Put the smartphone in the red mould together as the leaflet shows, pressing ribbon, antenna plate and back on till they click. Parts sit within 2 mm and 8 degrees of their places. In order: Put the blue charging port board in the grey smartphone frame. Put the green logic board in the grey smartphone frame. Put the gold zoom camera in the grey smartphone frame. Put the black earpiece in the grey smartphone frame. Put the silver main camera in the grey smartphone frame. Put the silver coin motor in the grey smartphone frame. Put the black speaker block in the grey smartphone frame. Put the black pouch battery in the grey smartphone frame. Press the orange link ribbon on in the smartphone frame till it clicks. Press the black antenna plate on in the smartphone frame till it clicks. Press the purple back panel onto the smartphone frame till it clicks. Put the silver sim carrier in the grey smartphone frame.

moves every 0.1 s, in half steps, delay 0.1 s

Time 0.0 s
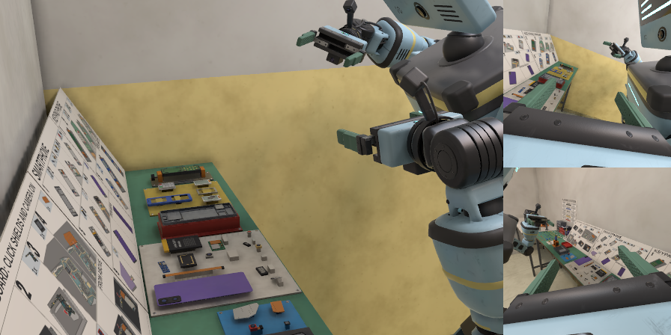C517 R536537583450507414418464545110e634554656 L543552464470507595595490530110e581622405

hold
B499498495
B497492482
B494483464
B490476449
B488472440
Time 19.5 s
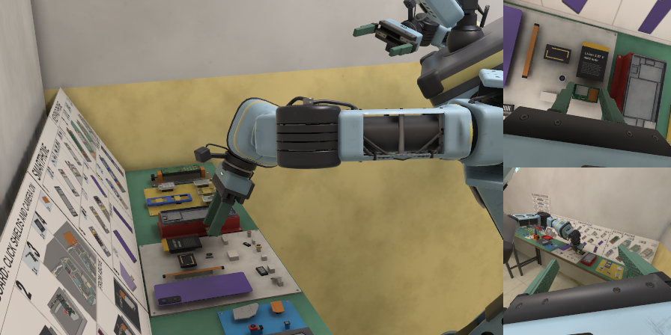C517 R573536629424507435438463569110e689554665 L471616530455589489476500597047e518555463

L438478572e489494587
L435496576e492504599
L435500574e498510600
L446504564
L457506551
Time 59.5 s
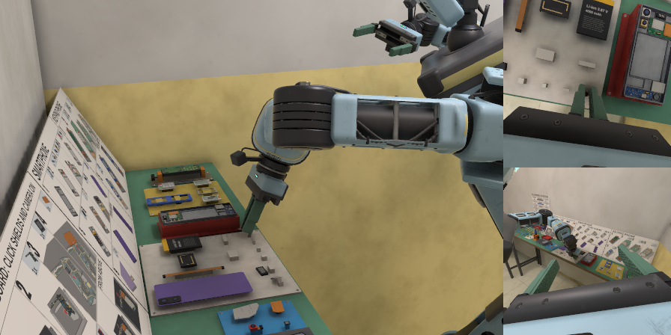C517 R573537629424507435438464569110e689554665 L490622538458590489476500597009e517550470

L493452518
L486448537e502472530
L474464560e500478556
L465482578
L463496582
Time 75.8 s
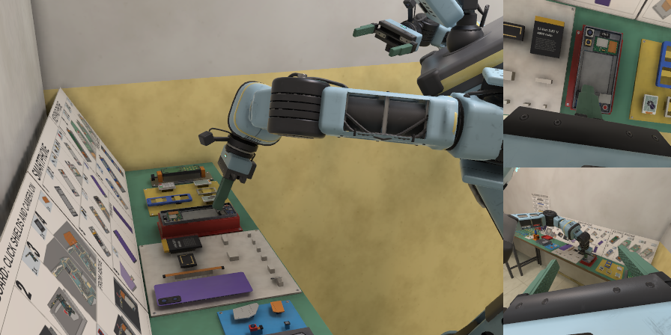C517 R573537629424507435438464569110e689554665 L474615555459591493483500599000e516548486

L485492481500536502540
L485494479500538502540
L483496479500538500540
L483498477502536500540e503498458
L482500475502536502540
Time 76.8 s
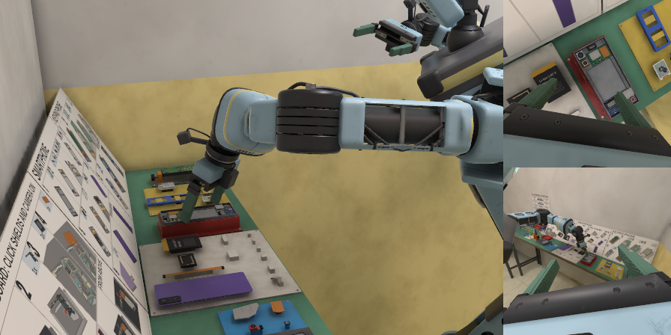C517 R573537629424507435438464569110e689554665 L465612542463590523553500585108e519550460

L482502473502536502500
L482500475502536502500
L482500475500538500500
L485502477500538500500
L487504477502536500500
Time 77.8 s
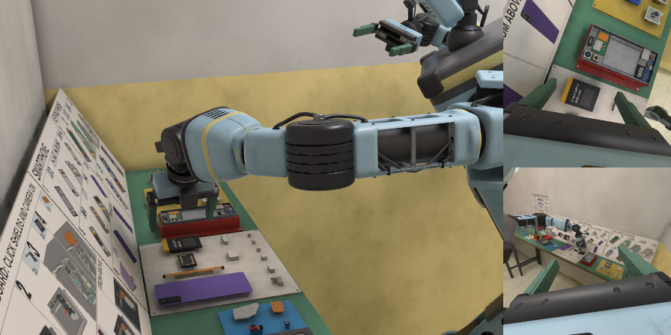C517 R573537629424507435438464569110e689554665 L458614530484589543594500535108e521559452

L498512498502514500500
L500506500500504500500
hold
hold
hold
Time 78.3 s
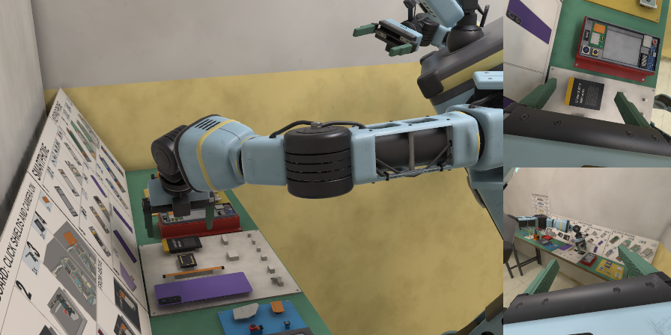C517 R573537629424507435438464569110e689554665 L457616529489589545597500524108e520561453

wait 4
L500510498500500500475e500496500
L500520498
L500520498500498500500
L500518500
L498512500
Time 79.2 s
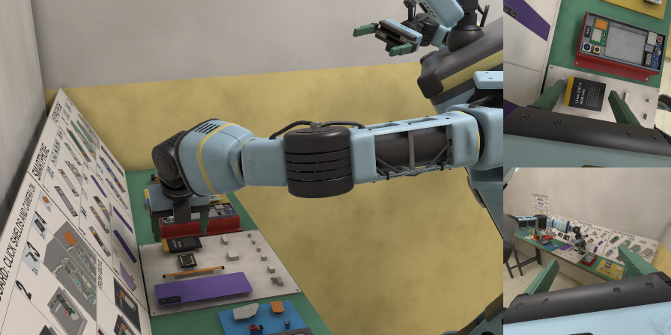C517 R573537629424507435438464569110e689554665 L457620528489589545597500525083e520562453

L500508500
L500506500
hold
L500502500
L500500500500500500490
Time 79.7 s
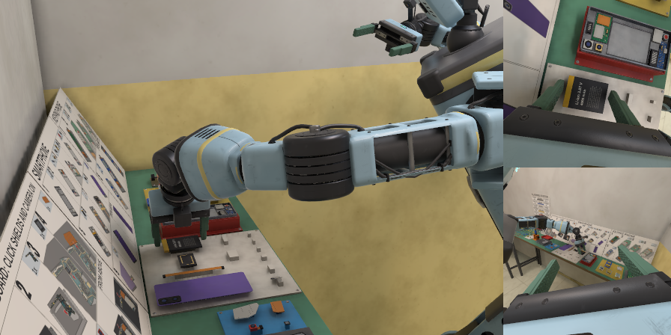C517 R573537629424507435438464569110e689554665 L457622528489589545597500525083e520563454

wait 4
L500500500500500500497
hold
hold
L500486500
L500468504
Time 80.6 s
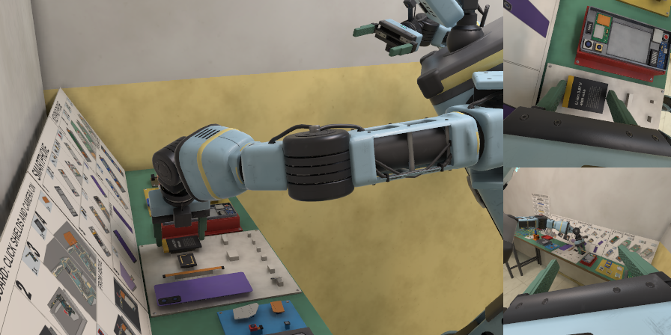C517 R573537629424507435438464569110e689554665 L457622528489589544597500525075e520563454

L505456520
L511454539
L516466563
L521484579
L523498585
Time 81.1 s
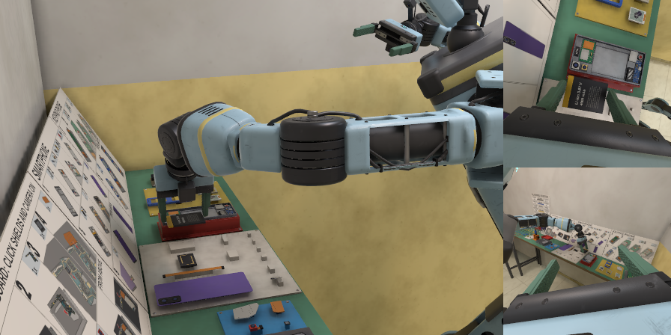C517 R573537629424507435438463569110e689554665 L460612541489589545597500525075e518558460

L521502579
L516502565
L511506549
L508512530500502500500
L505516516
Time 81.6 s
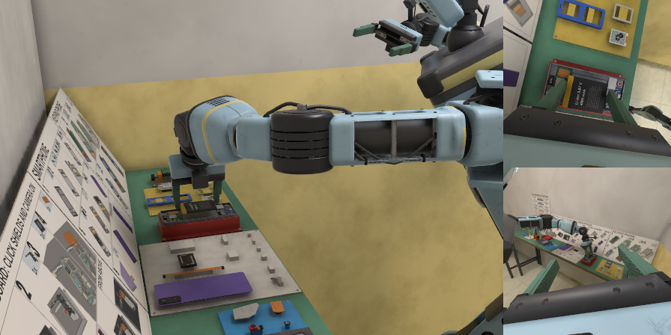C517 R573537629424507435438464569110e689554665 L464613557489589544597500524075e516559472

L502510506e500498504
L500504502
hold
hold
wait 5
L500506498
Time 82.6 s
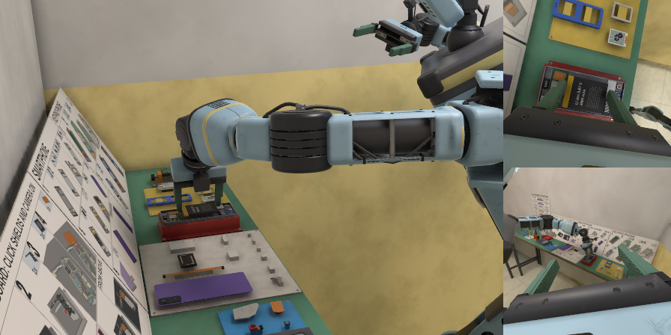C517 R573537629424507435438464569110e689554665 L464615558489589545597500524075e516559473

L500512498
L500512500
L500508500
L500504500
L500504500
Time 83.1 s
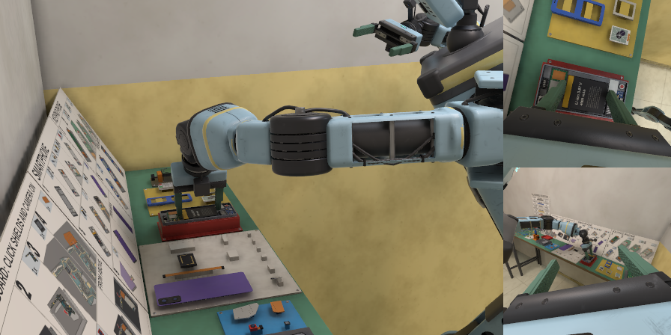C517 R573537629424507435438464569110e689554665 L464617558489589545597500524075e516560472

hold
hold
L500502500500500500507
hold
hold
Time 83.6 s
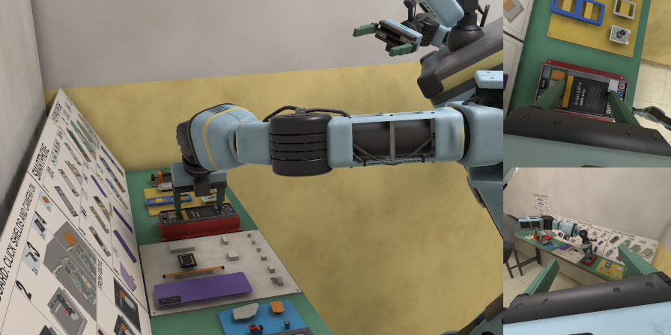C517 R573537629424507435438464569110e689554665 L464617558489589545597500524082e516560472

hold
L500500500
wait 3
L500488494500490500500
L499476486500478500500
L498476474500470500500
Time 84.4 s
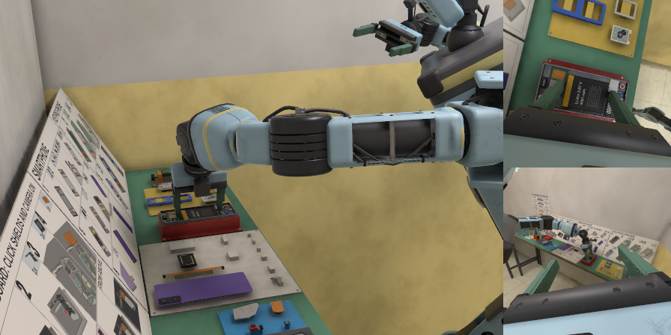C517 R573537629424507435438464569110e689554665 L464617558488589544596500527082e516559472

L500486464498466500464
L497492456498464500500
L497496452500464500500
L499498448500464500500
L500498444500464500500
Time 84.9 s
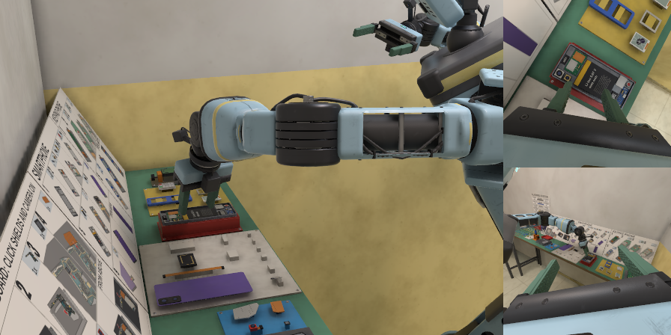C517 R573537629424507435438464569110e689554665 L464613548475589538583500556048e518553462

L500498440498462500500e514480461
L498498440498462500500e514480465
L500500438498464500500e514486465
L500500436500464500500
L500500438500464500500
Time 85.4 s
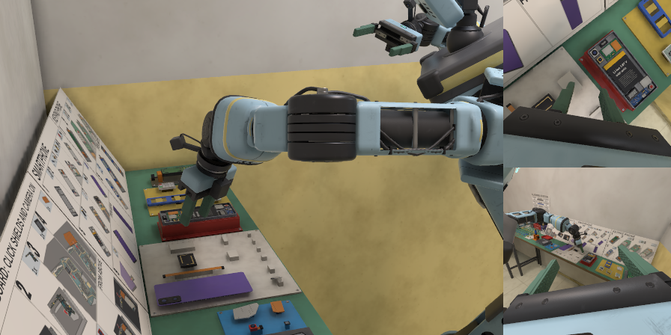C517 R573537629424507435438464569110e689554665 L464613530462589525556500583046e523549449

L500500438500464498500
L500500438498462498500
L500500438498462500500
L500502440498464500500
L500502442500464500500e513494479
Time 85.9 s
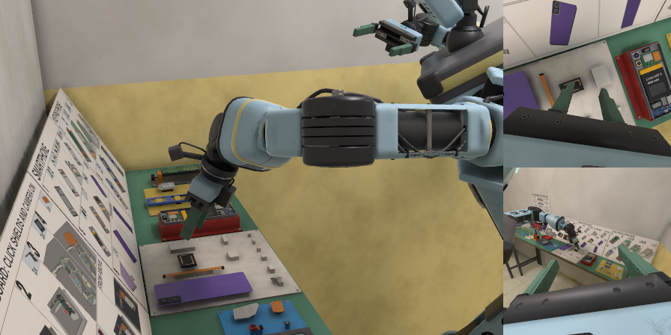C517 R573537629424507435438464569110e689554665 L464612512456589511524500597046e527549441

L501502446500464500500
L501504448500464500500
L503508454498464500500
L501510460498464500500
L500518472500470498500
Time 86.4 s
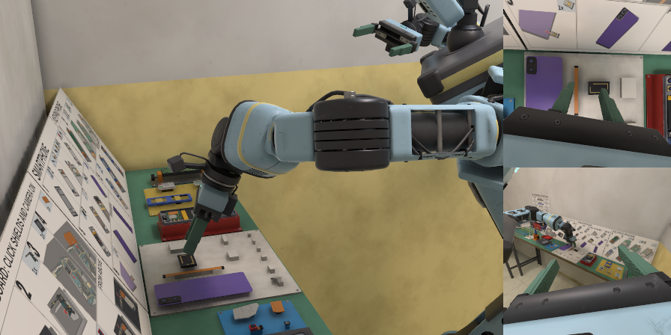C517 R573537629424507435438464569110e689554665 L465614498455589495490500599046e529549437

L501522482500478500500
L501514492498488500500
hold
L500500502500500500500
hold
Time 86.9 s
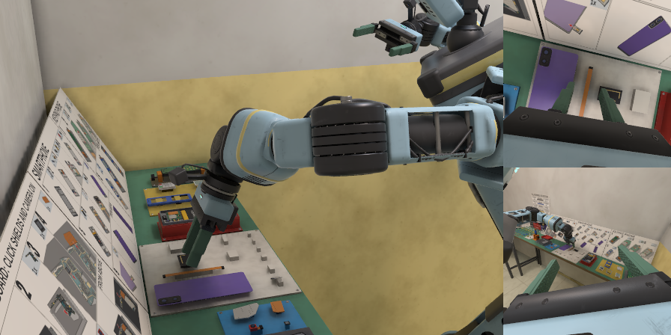C517 R573537629424507435438464569110e689554665 L465617495456589489476500597046e529550438

L500500500
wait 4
L500510500500500500470
L500522500
L500522500
L500516502
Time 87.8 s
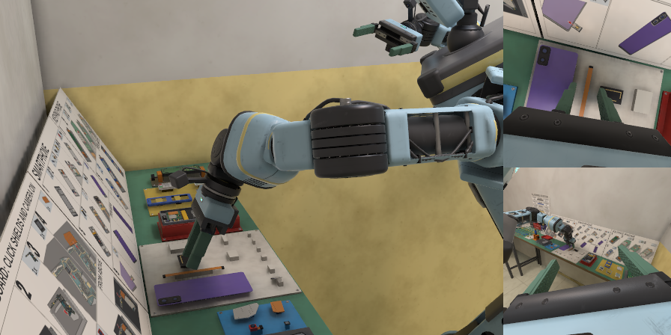C517 R573537629424507435438464569110e689554665 L465620495456589489476500597025e528552438

L500510502
L500508500
L500506500e500494500
L500504500
hold
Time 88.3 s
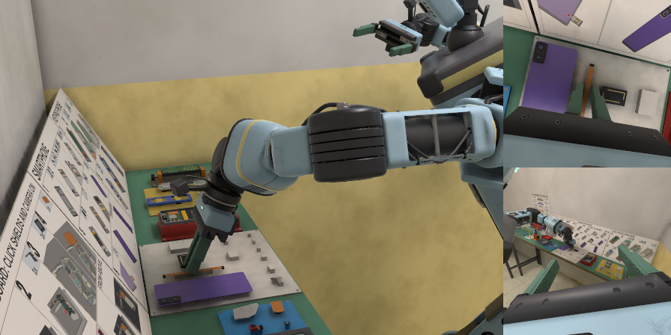C517 R573537629424507435438463569110e689554665 L465623495456589489476500597016e528552439

L500500500
L500500500500500500492
hold
hold
hold
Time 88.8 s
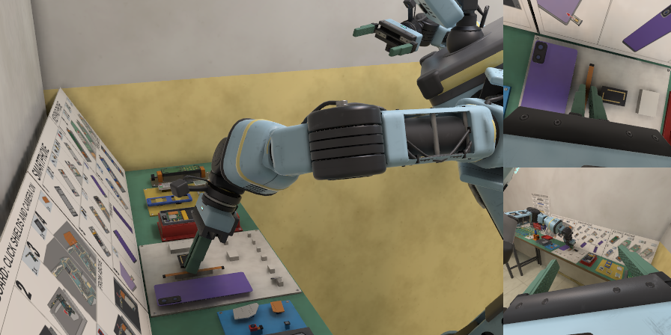C517 R573537629424507435438464569110e689554665 L465623495456589489476500597009e528552439

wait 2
L500482500
L500464506
L500452532
L500452560
L499466584
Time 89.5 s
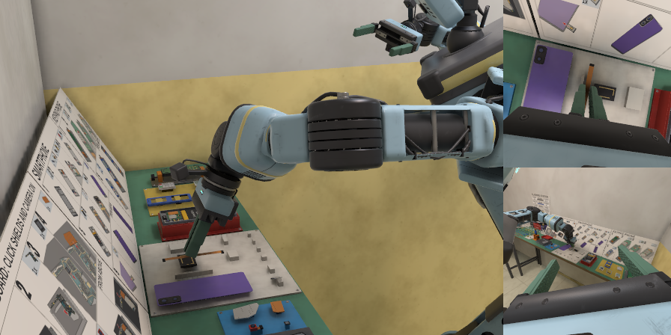C517 R573536629424507435438463569110e689554665 L465614500456589489476500597009e528549440

L500484598e467482582
L501496606
L501498606
L503502606
L501500606
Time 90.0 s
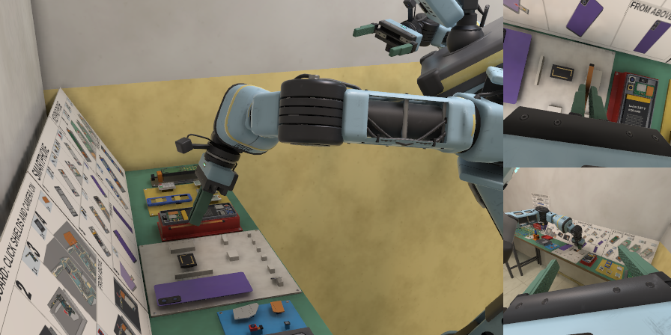C517 R573537629424507435438464569110e689554665 L465611530456589489476500597009e518546467

L500502602
L500502600e496502598
L501504584
L500504566
L501510542
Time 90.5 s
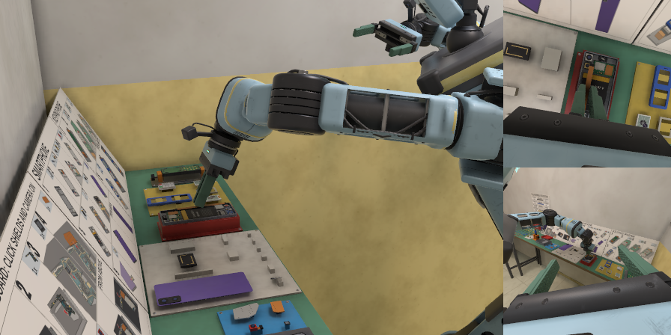C517 R573537629424507435438464569110e689554665 L464612555456589489476500597009e517548491

L500516524
L501512510
hold
hold
hold
L498500500
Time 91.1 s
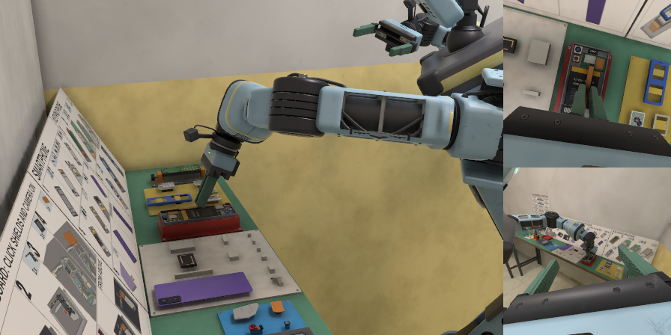C517 R573537629424507435438464569110e689554665 L464614558456589489476500597009e517550494

hold
hold
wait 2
L500506500
L498512500
L498512500
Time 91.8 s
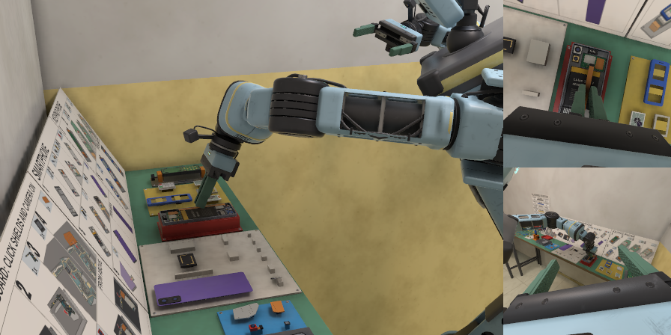C517 R573537629424507435438463569110e689554665 L464615558456589489476500597009e517550494

L500508500
L500506500
L500504500
hold
hold
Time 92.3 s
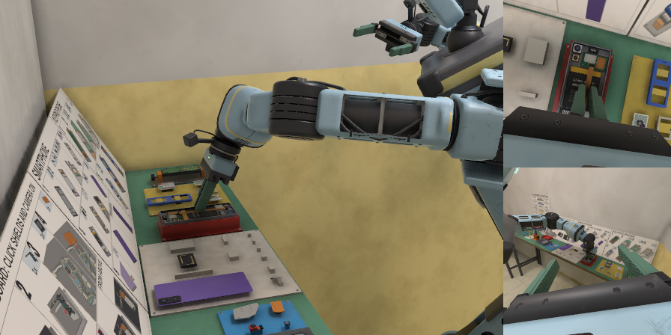C517 R573537629424507435438464569110e689554665 L464617558456589489476500597009e517552495

L500502500500500498506
hold
hold
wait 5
L500494500
L500488500
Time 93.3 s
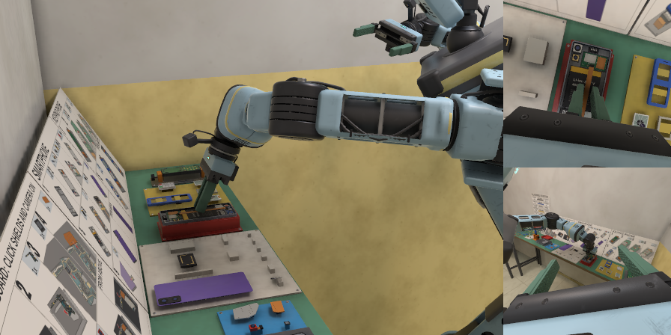C517 R573537629424507435438464569110e689554665 L464617558457590489476500597015e517552495

L500488500
L500494500
L498496500
L498498500500500502485
hold
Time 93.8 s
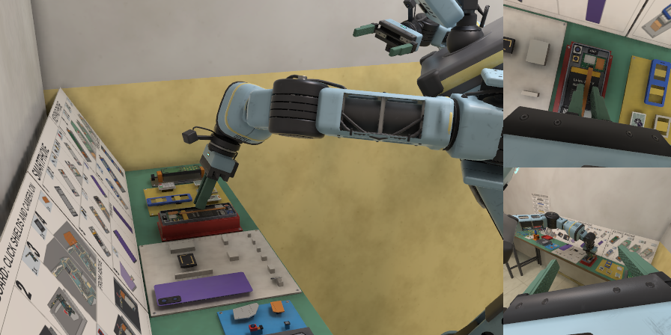C517 R573537629424507435438464569110e689554665 L464615558457590489476500597015e517551495

L500500500500500500500
L500500500
hold
L500506500
L500510500
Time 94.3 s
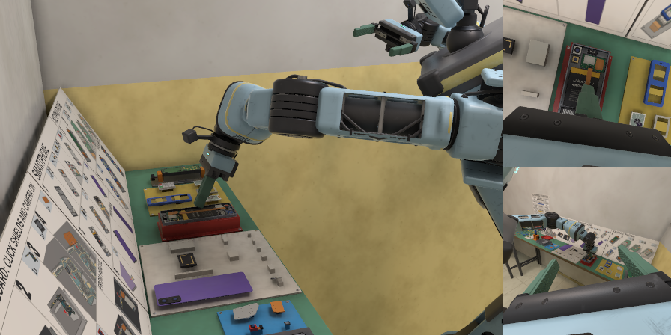C517 R573537629424507435438464569110e689554665 L464615558456589489476500597000e517551495

L500510500
L500508500
L500508500
L502508500
L500508500
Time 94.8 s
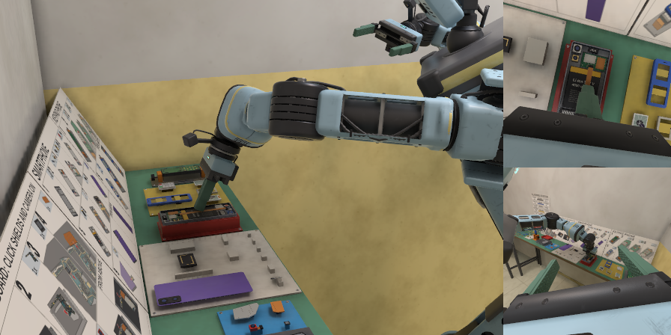C517 R573537629424507435438463569110e689554665 L464617558456589489476500597000e517552495

hold
hold
L499494492
L499482480500500500540
L497478454500500500540
L493482428500500500540
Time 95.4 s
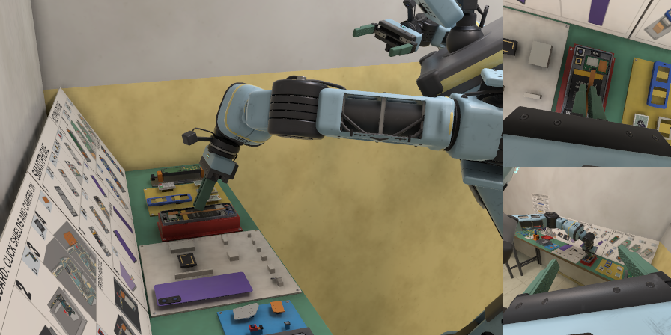C517 R573537629424507435438464569110e689554665 L464614553456589489476500597020e516550489

L492490410500500500540
L492496400500500500540
L492500400500500500534e508488411
L492500402
L492500404
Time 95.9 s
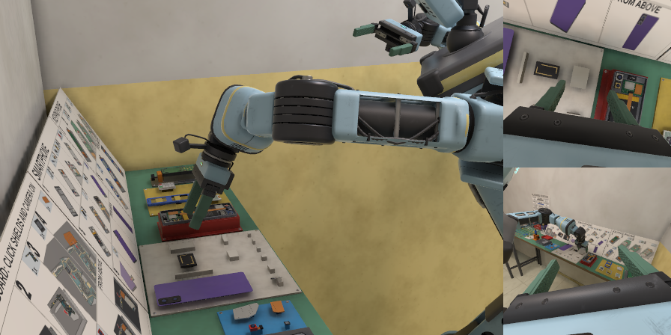C517 R573536629424507435438463569110e689554665 L462613527456589489476500597083e518547465

L492504408
L493508422
L496512442498498502500
L498518466
L499522484500500500500
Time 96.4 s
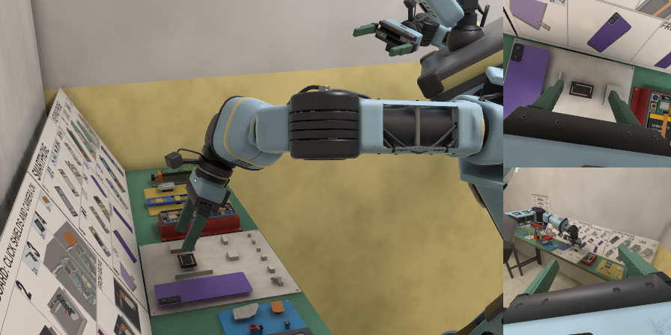C517 R573537629424507435438463569110e689554665 L461615509455589488475500597083e522548451

L500514494
hold
hold
hold
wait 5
L498510500500500500475e498498504
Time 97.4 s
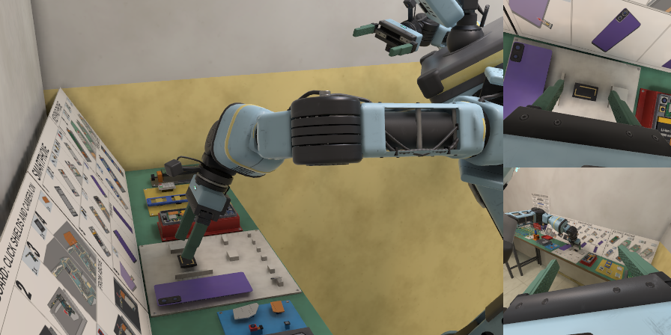C517 R573537629424507435438464569110e689554665 L461617508455589489476500597083e523550449

L498522500e497500508
L500522500e498508502
L500514500e498508502
L500510500
L500508500
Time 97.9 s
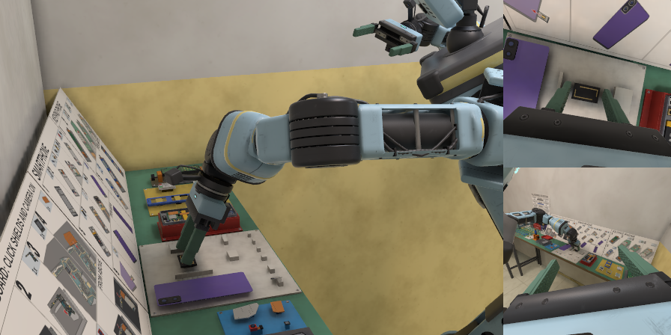C517 R573536629424507435438463569110e689554665 L461621508455589489476500597058e522551450

L502508500
L500504500
hold
hold
L500500500500500500490
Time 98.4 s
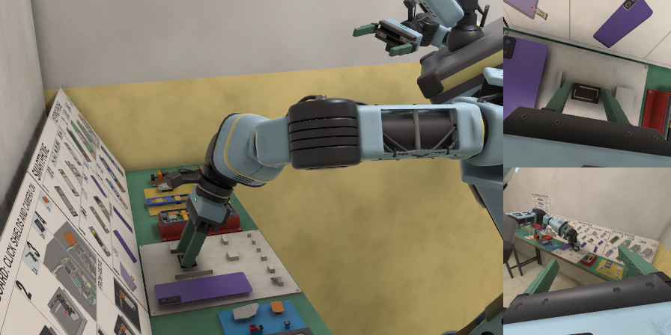C517 R573537629424507435438464569110e689554665 L461623508455589489476500597058e522552450

hold
hold
hold
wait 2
L500482500
L498462506
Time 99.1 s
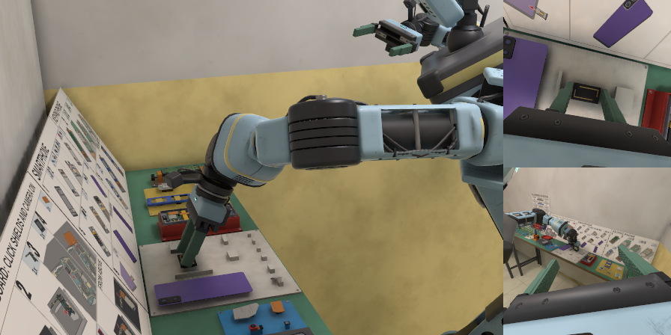C517 R573537629424507435438464569110e689554665 L461622508455589489476500597051e522552450

L494448526
L489448551
L481464575
L478484594e478494590
L478498602e480498601
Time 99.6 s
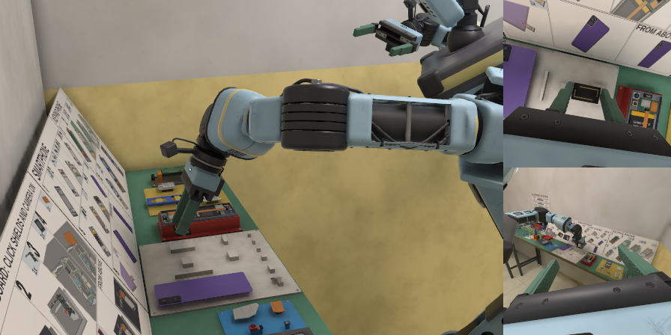C517 R573537629424507435438463569110e689554665 L457611521455589489476500597051e520547459

L476500602
L476500598
L478502596
L483504579
L488506561
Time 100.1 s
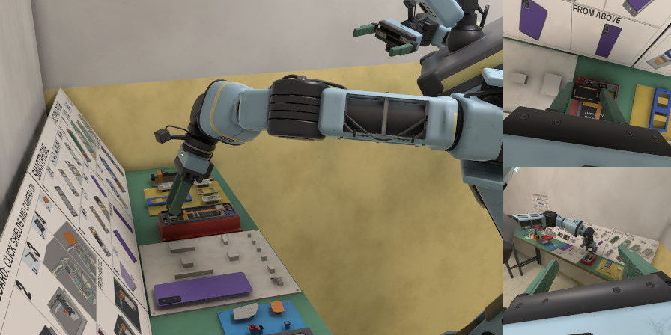C517 R573537629424507435438464569110e689554665 L450611549456589488476500597051e516551492

L491512541
L493516522500500500500
L497512510
hold
hold
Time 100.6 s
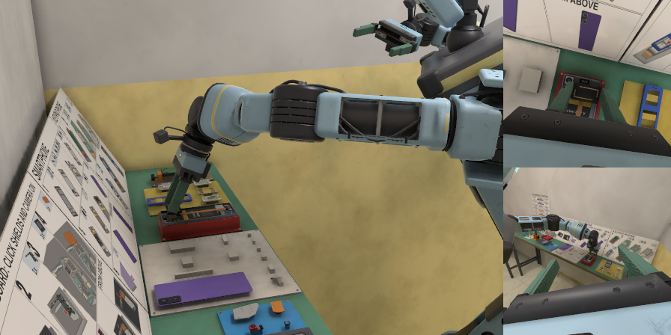C517 R573537629424507435438464569110e689554665 L449614555456589488475500597051e517554500

hold
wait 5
L500506498
L500510498
L500512498
L500508500
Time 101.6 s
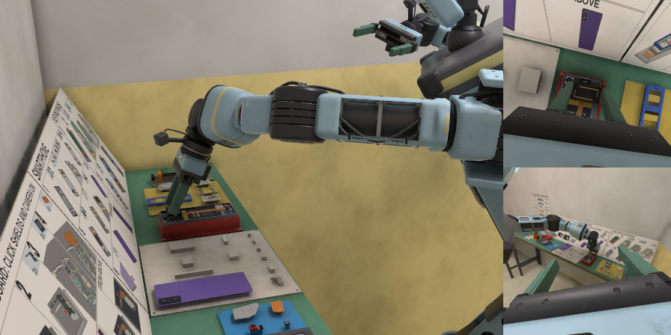C517 R573537629424507435438464569110e689554665 L449615555456589489476500597051e517555499

L500506500
L500504500
hold
hold
L500500500500500500506
hold
